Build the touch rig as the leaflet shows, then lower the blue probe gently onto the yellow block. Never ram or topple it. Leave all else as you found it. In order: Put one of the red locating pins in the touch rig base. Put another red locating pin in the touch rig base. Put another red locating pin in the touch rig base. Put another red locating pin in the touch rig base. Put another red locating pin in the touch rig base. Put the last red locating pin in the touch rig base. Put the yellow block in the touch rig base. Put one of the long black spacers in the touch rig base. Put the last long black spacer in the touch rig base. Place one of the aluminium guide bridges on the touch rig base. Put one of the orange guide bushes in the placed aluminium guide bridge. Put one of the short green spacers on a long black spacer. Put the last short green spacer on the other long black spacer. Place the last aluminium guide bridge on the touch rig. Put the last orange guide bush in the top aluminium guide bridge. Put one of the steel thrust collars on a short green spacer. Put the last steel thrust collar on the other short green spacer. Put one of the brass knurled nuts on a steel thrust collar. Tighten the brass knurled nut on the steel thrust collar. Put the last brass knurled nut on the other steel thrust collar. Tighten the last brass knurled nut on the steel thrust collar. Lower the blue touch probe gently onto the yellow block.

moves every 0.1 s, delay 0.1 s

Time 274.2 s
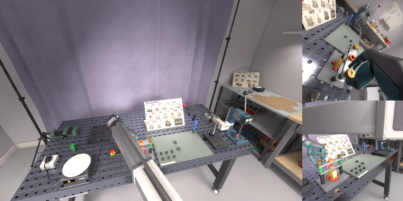C528 R463675413501600493599500515026t514523623i524562623m506565622r493528565l483531557e449626388

R500501500500445500500t499499499i500504500m500503500
R500500500500445501500t500497499i500508500m500505500r499500503l500500503
R501500499500445501500i500509500m500505501l500499506
R500501499500445501500t501499500i500506500r499502507l500500508
R500501499500445501500t501502501r500501506l500500505
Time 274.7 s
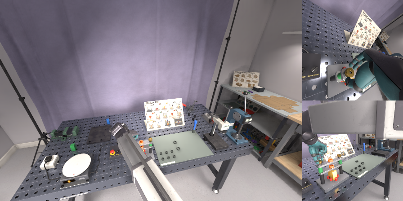C528 R462676414507600497539500592035t514520622i524570623m506570622r492528568l483531560e465626367

R500500499500445502500l500501503
R501499499500445502500t501503500m501501500r500501503l500501502
R501499500500445502500r500501503l500501502
R501500500499446502500r499502504l500502506
R501500500499445502500l500501505
